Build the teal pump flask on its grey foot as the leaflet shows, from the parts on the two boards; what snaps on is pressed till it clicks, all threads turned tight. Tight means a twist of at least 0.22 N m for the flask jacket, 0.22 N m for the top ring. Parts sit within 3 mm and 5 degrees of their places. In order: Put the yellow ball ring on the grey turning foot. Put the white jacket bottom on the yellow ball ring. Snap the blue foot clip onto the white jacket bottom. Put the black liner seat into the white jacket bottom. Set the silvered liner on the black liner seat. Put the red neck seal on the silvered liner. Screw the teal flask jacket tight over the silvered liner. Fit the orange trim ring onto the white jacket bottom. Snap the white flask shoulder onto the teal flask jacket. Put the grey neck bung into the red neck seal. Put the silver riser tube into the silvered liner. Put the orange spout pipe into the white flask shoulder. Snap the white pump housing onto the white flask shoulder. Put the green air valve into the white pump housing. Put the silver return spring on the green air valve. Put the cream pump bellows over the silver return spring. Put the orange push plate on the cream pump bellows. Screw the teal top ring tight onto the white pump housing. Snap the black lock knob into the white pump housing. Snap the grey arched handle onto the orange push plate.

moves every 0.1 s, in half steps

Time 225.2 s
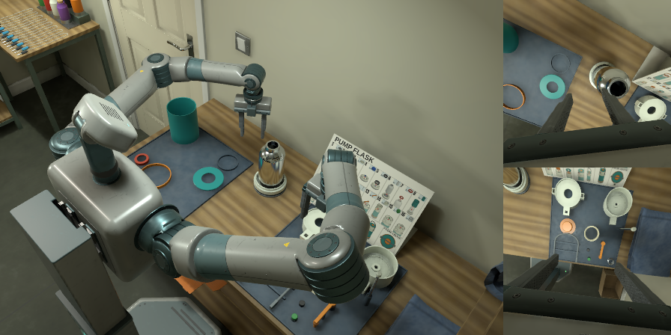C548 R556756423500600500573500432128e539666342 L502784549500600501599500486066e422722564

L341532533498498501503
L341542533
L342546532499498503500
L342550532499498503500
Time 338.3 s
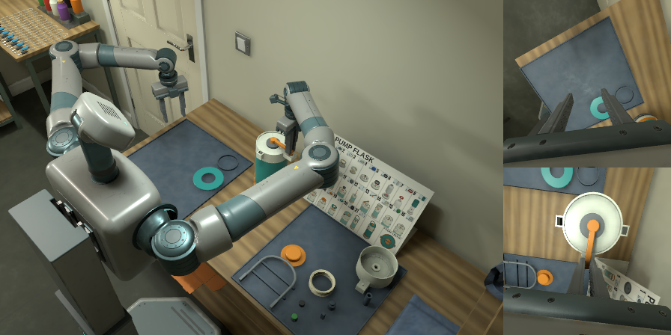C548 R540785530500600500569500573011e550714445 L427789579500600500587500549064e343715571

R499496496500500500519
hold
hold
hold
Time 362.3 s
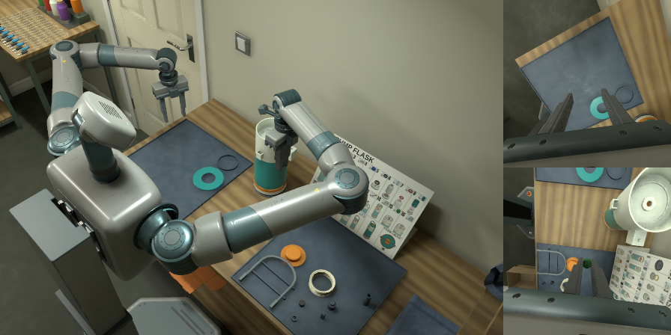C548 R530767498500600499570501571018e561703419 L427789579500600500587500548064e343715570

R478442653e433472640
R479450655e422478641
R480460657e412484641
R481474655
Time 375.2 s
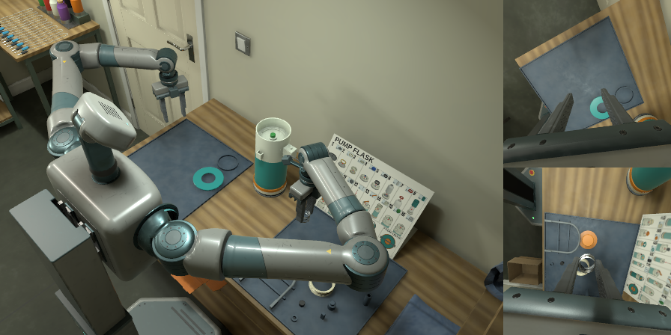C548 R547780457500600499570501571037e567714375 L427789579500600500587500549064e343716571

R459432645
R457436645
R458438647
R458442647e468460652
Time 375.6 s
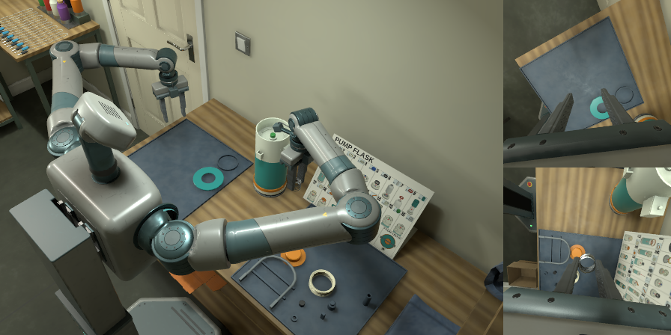C548 R540770481500600499570501571037e566707400 L427789579500600500587500549064e343715570

R458444649e458462649
R458446649e450466648
R458450649e441472646
R458454649e432476645
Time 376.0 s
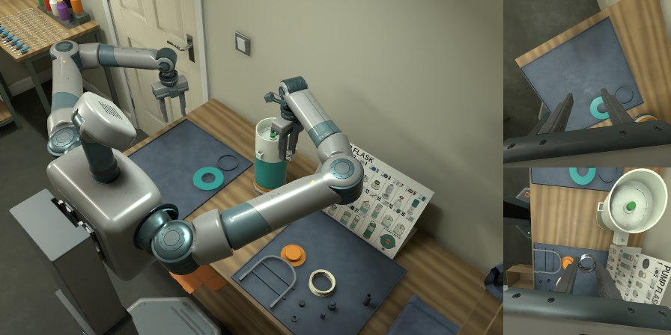C548 R534761505500600499570501571037e558701425 L427789579500600500587500549064e343715570

R459462651e421482644
R459468651504500499500e412488642
R459482651e403496639
R460496642
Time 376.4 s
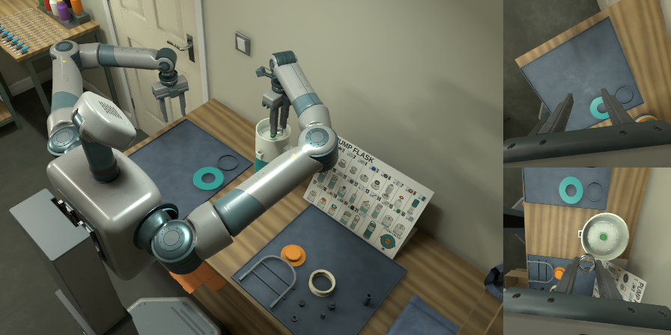C548 R527756530500600499570501571037e545698448 L427789579500600500587500549064e343715570

R470520614
R479536580
R490534543
hold
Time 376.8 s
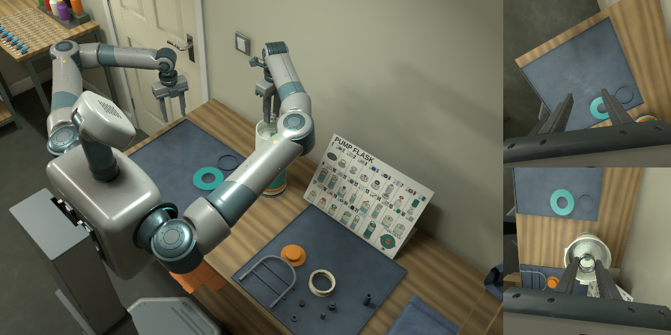C548 R522760546500600499570501571037e534701462 L427789579500600500587500549064e343715570

R501508502
hold
hold
hold
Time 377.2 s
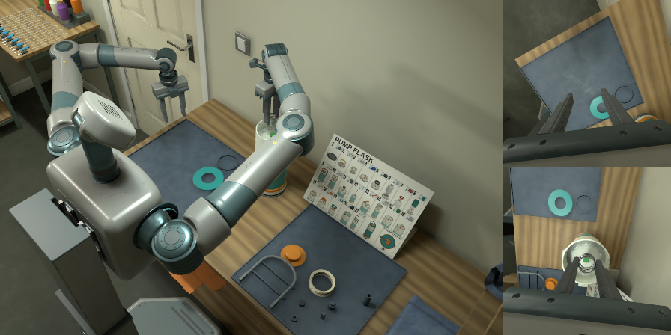C548 R522761547500600500570500571037e533702462 L427789579500600500587500548064e343715570

hold
hold
R504498492
hold
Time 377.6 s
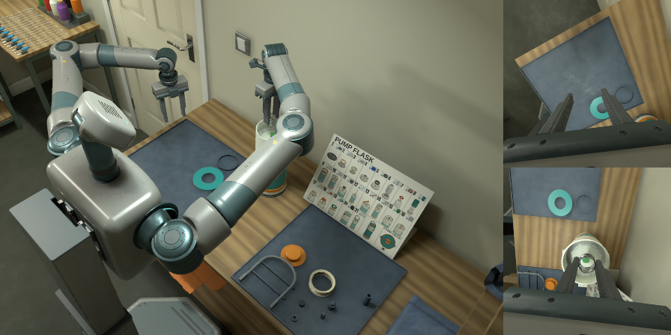C548 R522761547500600500570500571037e534702462 L427789579500600500587500549064e343715570

hold
hold
hold
R503516491
R508532485
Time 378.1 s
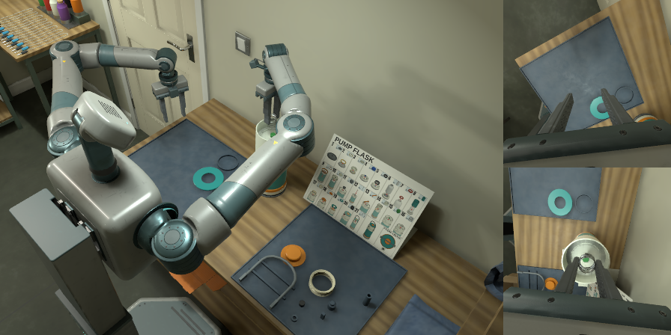C548 R523762547500600500570500571037e534702462 L427789579500600500587500548064e343715570

R511546482
R513546481
R508540487
R505532490
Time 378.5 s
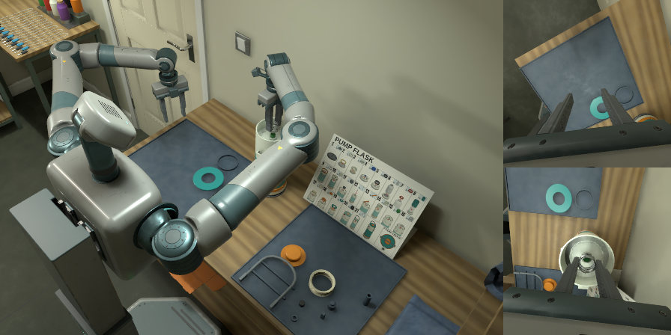C548 R525768545500600500570500571037e537706460 L427789579500600500587500548064e343715570

R500524494
R499522496
R499522496e496510508
R501522496
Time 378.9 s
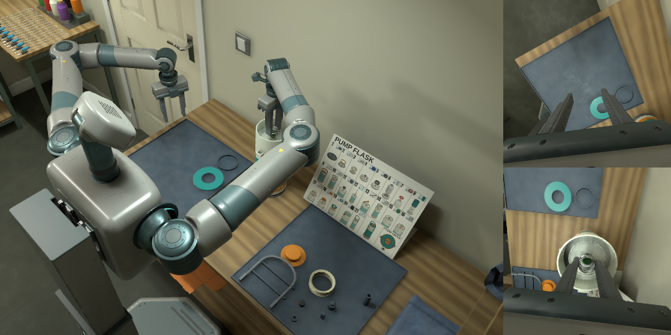C548 R525774544500600500570500571037e538709459 L427789579500600500587500549064e343715570

R501522496
R501522496
hold
hold
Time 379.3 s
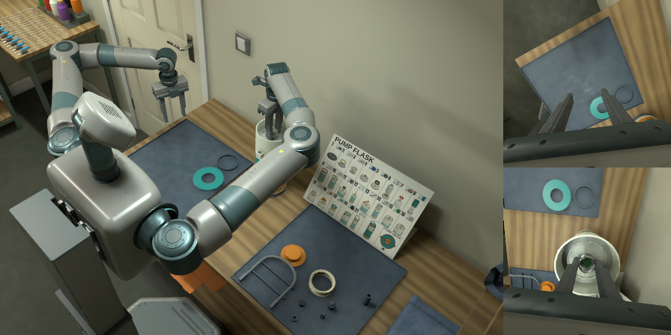C548 R525777544500600500570500571037e538710459 L427789579500600500587500549064e343716570

hold
R499500496500500500513
hold
hold
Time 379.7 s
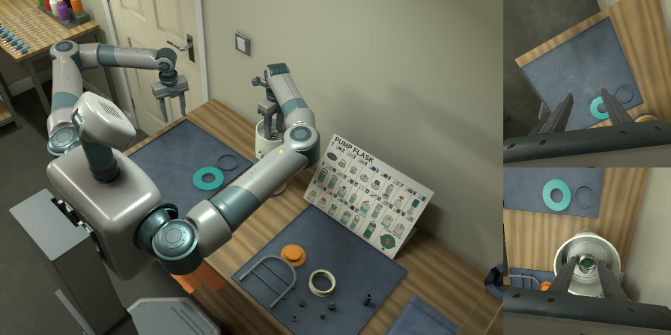C548 R525778544500600500570500571050e538711459 L427789579500600500587500549064e343716570

hold
R501494496
R501474496
R502448493
R505416484
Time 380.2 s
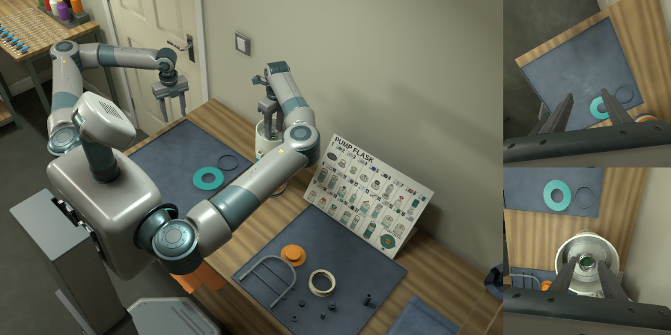C548 R525776544500600500570500571050e538709459 L427789579500600500587500548064e343716570

R512400465
R524412430e534452448
R536440394e559462415
R548480366e580484385
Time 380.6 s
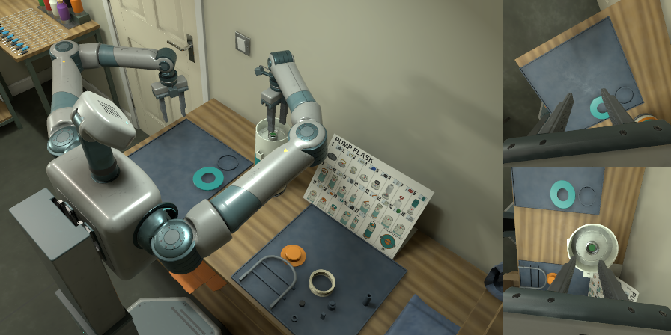C548 R527762538501600500570499571050e543701451 L427789579500600500587500548064e343715570

R556514349498500501503e585504369
R556540344
R554556345498500501509
R551568348
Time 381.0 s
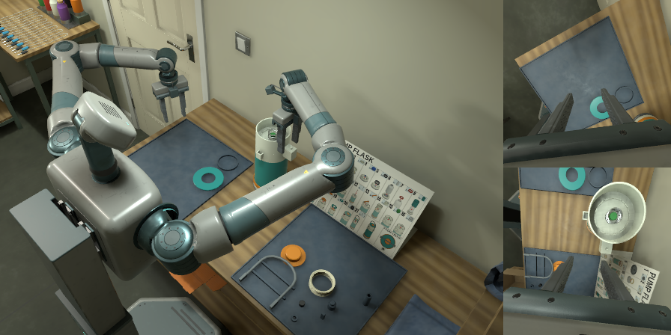C548 R536764515501600500570499571062e557703429 L427789579500600500587500548064e343715570

R550576350499500503509
R551582354e546550364
R552586356499500503509
R550590357
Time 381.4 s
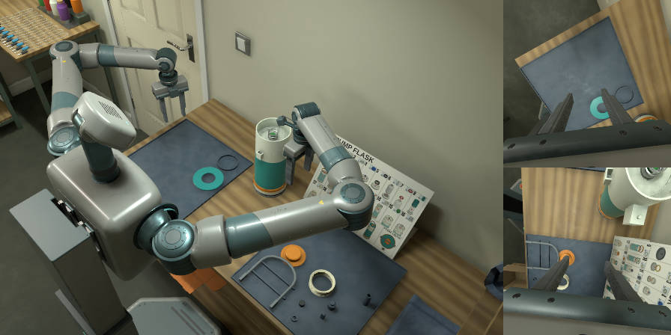C548 R546778489500600500570500571080e566711406 L427789579500600500587500549064e342715570

R547592360498500501508
R547596362
R546598364500500500514e501548370
R545600367 Le509494501
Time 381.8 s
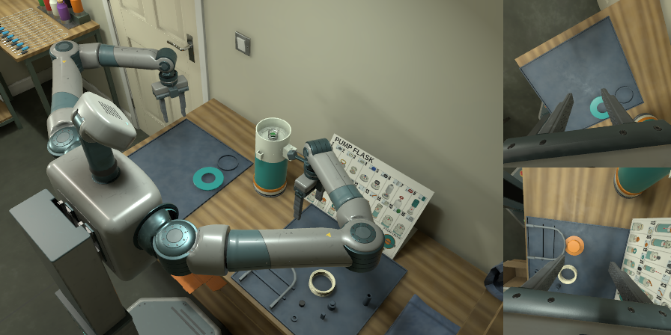C548 R554794467500600500570500571102e568720383 L427789579500600500587500549064e342716570

R545602369
R544604371
R543608376
R540612381
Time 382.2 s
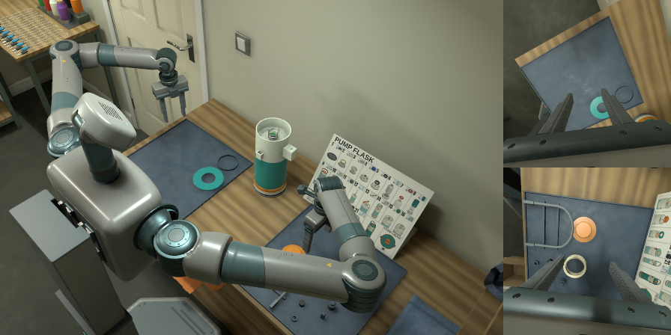C548 R561811446500600500570500571102e566727362 L427789579500600500587500549064e343715570

R539614389
R532604408
R523590432
R513558460
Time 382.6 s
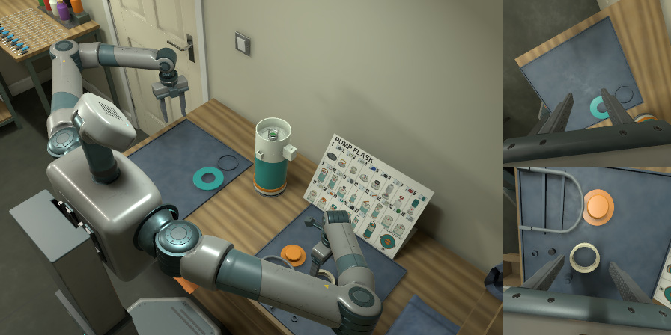C548 R567828430500600500570500571102e562733350 L427789579500600500587500549064e343715570

R504530480
hold
hold
hold
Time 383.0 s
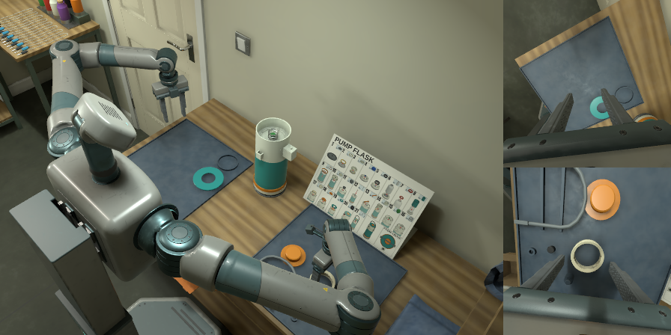C548 R568832428500600500570500571102e561734349 L427789579500600500587500549064e343715570

hold
hold
R498498501
R497498503
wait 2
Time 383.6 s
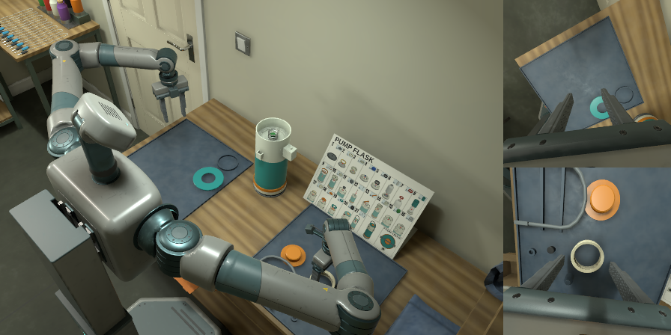C548 R568832428500600500570500571102e562734349 L427789579500600500587500548064e343715570

hold
hold
R497514499
R498532501500498500500e506506519
R498546501
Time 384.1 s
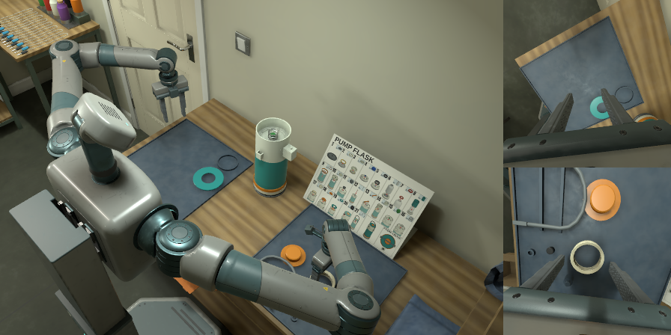C548 R568834428500600500570500571102e562735350 L427789579500600500587500549064e343715570

R498550501
R498550501
R497546499
R499532498
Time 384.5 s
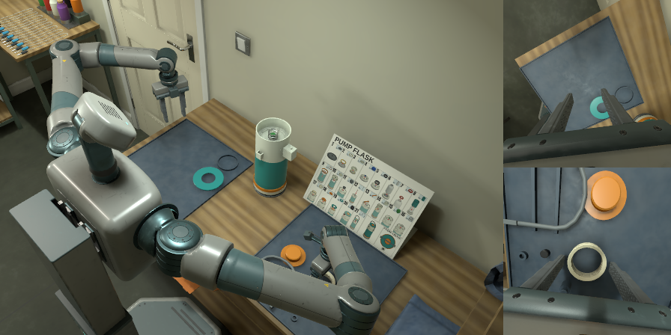C548 R568843429500600500570501572102e563737353 L427789579500600500587500549064e343714570

hold
hold
R497500499
hold
